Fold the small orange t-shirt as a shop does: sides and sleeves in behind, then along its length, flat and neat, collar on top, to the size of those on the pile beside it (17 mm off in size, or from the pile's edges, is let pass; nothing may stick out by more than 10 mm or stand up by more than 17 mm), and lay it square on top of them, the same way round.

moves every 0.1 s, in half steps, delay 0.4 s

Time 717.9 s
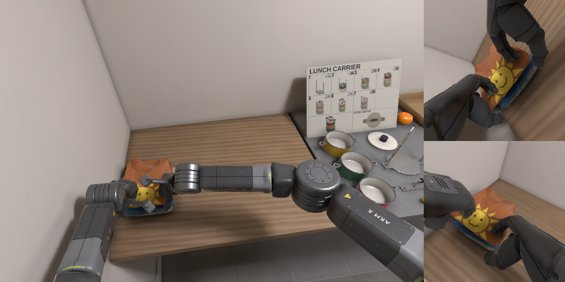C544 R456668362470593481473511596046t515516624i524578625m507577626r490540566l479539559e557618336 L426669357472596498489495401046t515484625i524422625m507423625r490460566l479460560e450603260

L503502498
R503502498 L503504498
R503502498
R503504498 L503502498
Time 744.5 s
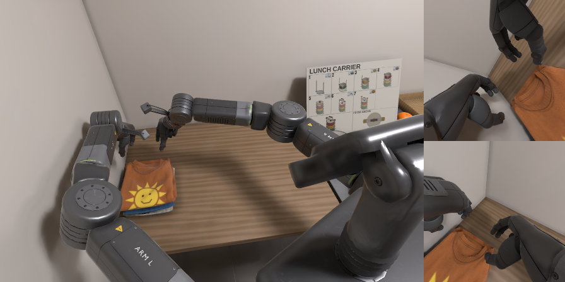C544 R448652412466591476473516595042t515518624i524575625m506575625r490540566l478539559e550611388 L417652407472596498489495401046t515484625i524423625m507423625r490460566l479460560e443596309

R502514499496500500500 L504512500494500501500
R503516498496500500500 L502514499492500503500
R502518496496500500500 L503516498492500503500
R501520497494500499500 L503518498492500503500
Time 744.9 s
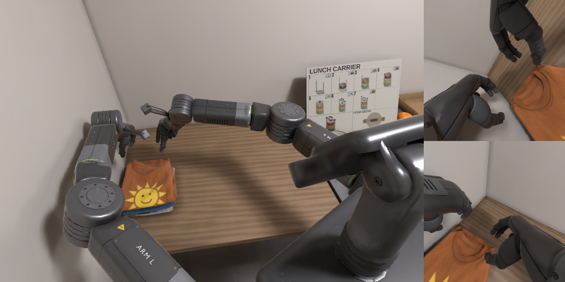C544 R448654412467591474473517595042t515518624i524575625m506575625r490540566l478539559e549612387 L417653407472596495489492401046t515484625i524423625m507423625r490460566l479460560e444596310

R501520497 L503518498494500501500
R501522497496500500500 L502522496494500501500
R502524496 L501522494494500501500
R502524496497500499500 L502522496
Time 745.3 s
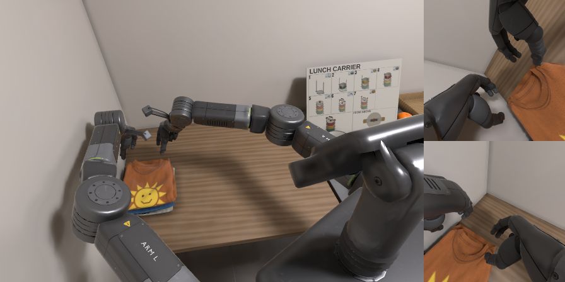C544 R447657412466590471473520594042t515518624i524575625m506575625r490540566l478539559e549614387 L417656407471595491489487401046t515484625i524423625m507423625r490460566l479460560e446598313

R501524494497500499500 L502522496496500500500
R501522494 L501522494
R501522494 L501522494
R502520496 L503520493
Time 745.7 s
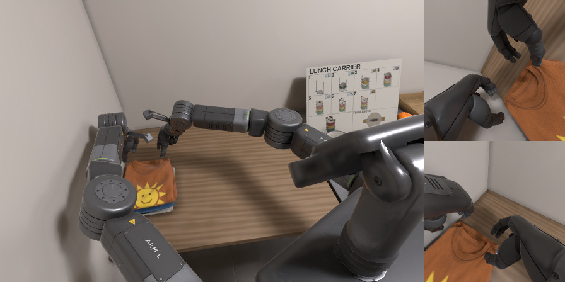C544 R447662411467589469473523594042t515518624i524575625m506575625r490540566l478539559e548617386 L417661406470594487490483402046t515484625i524423625m507423625r490460566l479460560e447601315

R501520494 L503520493
R501516494 L503516493
R503516493 L503516493
R503514493 L503512493
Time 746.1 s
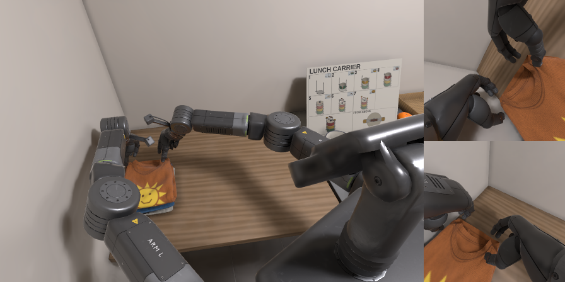C544 R447667411467589467473524593042t515518624i524575625m506575625r490540566l478539559e548620386 L417665406470594485490481402046t515484625i524423625m507423625r490460566l479460560e448603316

R504510495 L501510494
R502504496
hold
L503496498
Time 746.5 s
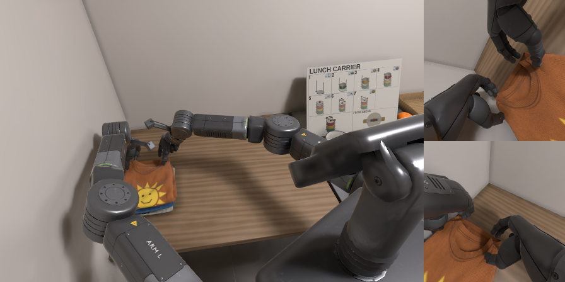C544 R447671410467589468473524593042t515518624i524575625m506575625r490540566l478539559e548622386 L417669405470594485490481402046t515484625i524423625m507423625r490460566l479460560e447605315

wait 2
Rt500505500i500496500m500495500 L503498498t500495500i500505500m500505500
R503500498 L503500498
Rt500505500i500496500 Lt500495500i500505500m500505500
R502502496t500504500i500496500m500495500 L502500496t500495500i500505500m500505500
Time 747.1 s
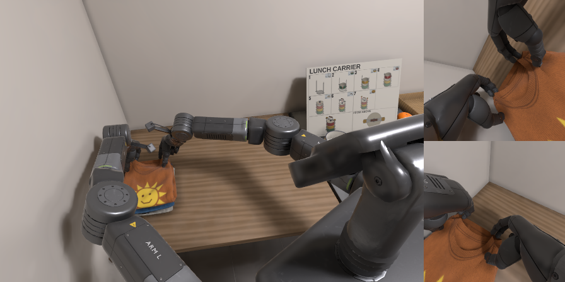C544 R447673409467589468473524593042t515518624i524575625m506575625r490540566l478539559e548623386 L417671404470594485490481402046t515484625i524423625m507423625r490460566l479460560e446605315

Rt500504500i500496500m500495500 Li500505500m500505500
Rt500504500i500496500 Lt500495500i500505500m500505500
Rt500504500i500496500m500495500 L503498498t500495500i500505500m500505500
Rt500504500i500496500 Lt500495500i500505500m500505500
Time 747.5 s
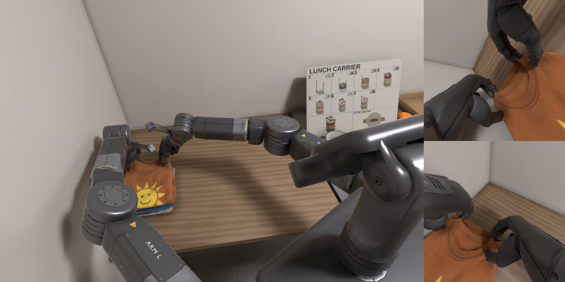C544 R447673409467589468473524593033t515523624i524571625m506571625r490540566l478539559e548623386 L417672404470594485490481402036t515479625i524429625m507428625r490460566l479460560e446605315

Rt500504500i500496500m500495500 Lt500495500i500505500m500505500
Rt500504500i500496500m500495500 Lt500495500i500505500m500505500
R502498499t500505500i500496500m500495500 Lt500495500i500505500m500505500
R503498501t500505500i500496500m500495500 L503496501t500495500i500506500m500506500
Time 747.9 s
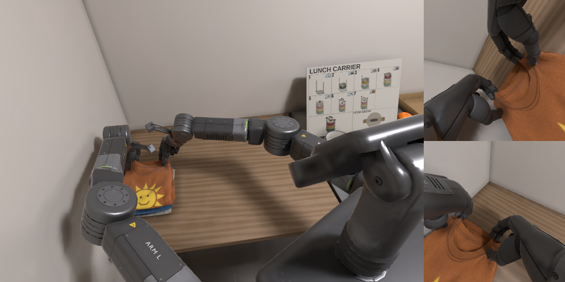C544 R447673409467589468473524593024t515527624i524566625m506566625r490540566l478539559e548623386 L417672404470594485490481402024t515473625i524435625m507434625r490460566l479460560e446605314

Rt500505500i500496500m500495500 Lt500494500i500506500m500506500
R503496501t500505500i500495500m500495500 Lt500494500i500506500m500506500
R503496501t500505500i500495500m500494500 L504496500t500494500i500506500m500506500
R503496501t500505500i500495500m500495500 Lt500494499i500506499m500506499
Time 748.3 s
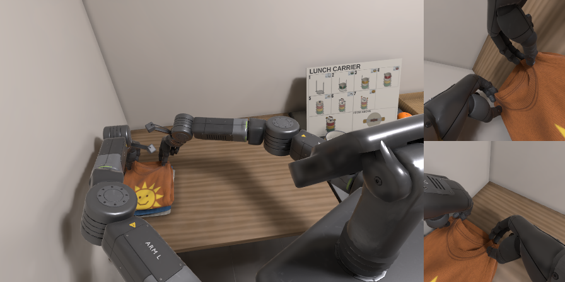C544 R447673409467589468473524593014t515532625i524561625m506561625r490540566l478539559e548623386 L417672404470594485490481402012t515468625i524441626m507441626r490460566l479460560e446605314

Rt500506500i500495500m500494500 Lt500493499i500507498m500506499
Rt500506500i500494500m500494500 Lt500493499
Rt500508499i500494499m500494499
Rt500508499i499492498 Lt500492499i498504499
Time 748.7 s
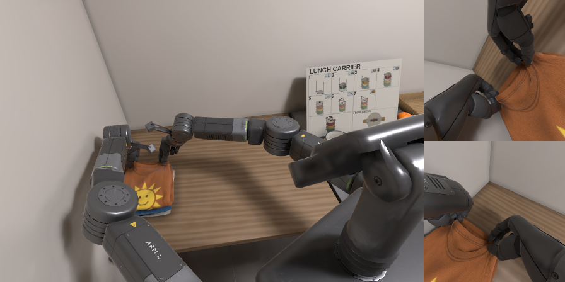C544 R447673409467589467473524593003t515537625i524556625m506555626r490540566l478539559e548623385 L417672405470594485490481402000t515462625i524447626m507448626r490460566l479460560e446606315

Rt501511496m500495497r500500499 Lt501493498i497503499m499503499
Rt502519493i496490496m499493496r500500497l501500497 Lt502485495i496507498m499507497r500500498l500500498
Rt503526489i495486494m499489494 Lt503478491i496511496m498511495r500500497
R502498499t503525490r500500497 Lt504475490i496512495m498511494l500500497
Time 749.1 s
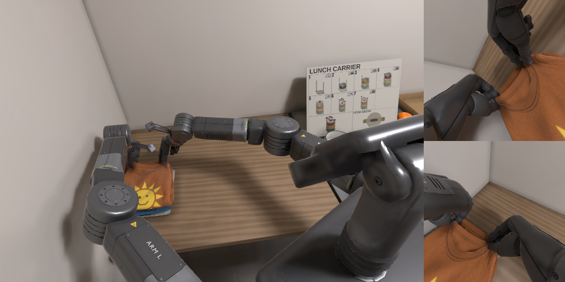C544 R447673410467589467473524593000t515540626i525553626m506549626r490540566l478539559e548623385 L417672405470594485490481402000t514460626i526449626m507451626r490460566l479460560e446606315

Rm500490495r500500497l501500497 Lr500500497
Li496512495r500500497l501500498
Rt502516494r500500497 Ll501500498
Rr500500497l500500498 Lr500500497l500500498
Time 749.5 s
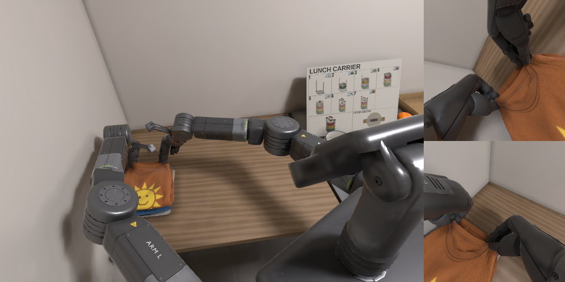C544 R447673410467589468473524593000t514543625i525552626m504546624r490540563l479539557e548623385 L417672405470594485490481402000t514459625i524449626m505453626r490460564l479460558e446606315

Rl500500498 Ll500500498
Rt502516493r500501497l500501498 Lr500500497l500500498
Lr499499498l500499498
Rl500501499 Ll500499498
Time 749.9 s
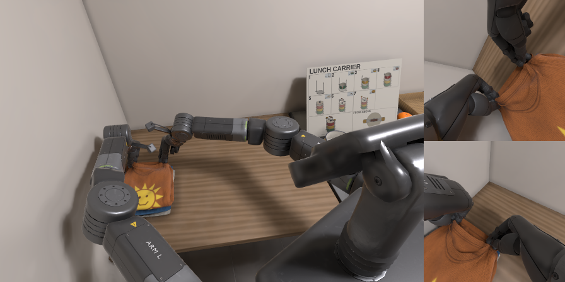C544 R447673410467589468473524593000t516551623i525549625m505545624r490540560l479539554e548623385 L417672405470594485490481402000t514459625i524449626m508452626r491460561l479460555e446606315

Rr499501499l500501499 Lr499499499
Lr500499499l500499499
Rr500501499l500501499 Lr500499499l500499499
Rr500502499
Lr500498499
hold
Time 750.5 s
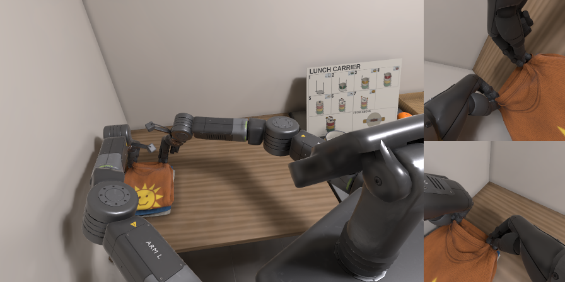C544 R447673410467589468473524593000t516552623i525549625m505545624r490542557l478541551e548623385 L417672405470594485490481402000t514459625i524449626m508452626r490459557l478459551e446606315

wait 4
R503496501t501512494i496491496m500495496l500500501
R503492501t500495500i499502500m501506500r500499504
R503490501t500477502i500517501m502524502r500496505l501498504
R503490501t500467502i499524500m502528502r500498509l501498507
R504492502i499521500m501522502r500499506
R502492503t499482500i498513499m500513500r500500504
R502492503m500506500r500500502l500500502
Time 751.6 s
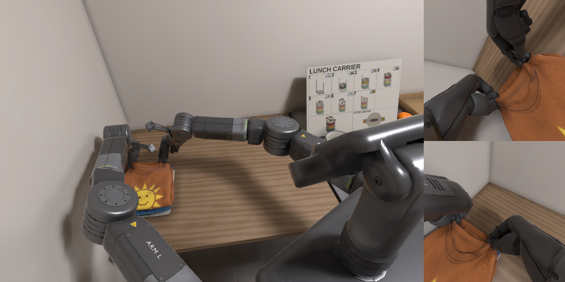C544 R447673410467589468473524593000t516551622i526552626m505547623r490542558l478541552e548623385 L417672405470594485490481402000t514459625i524449626m508452626r490457556l478458551e446606315

R501492502
R503492501
R503492501
R502492503
